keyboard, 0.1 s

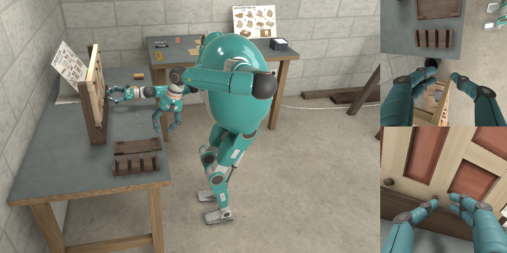R -466 844 1530, -99 2 -14, -14 -44 89, 20, tips 0 -19 145, 12 18 146, -12 18 146. L -97 682 968, -27 96 -6, 95 28 16, 27, tips 0 23 146, 12 -22 147, -12 -22 147. Base. Camera 1703, 1 57 82, 100 -1 0

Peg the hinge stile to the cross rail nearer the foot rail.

R> a3 r1
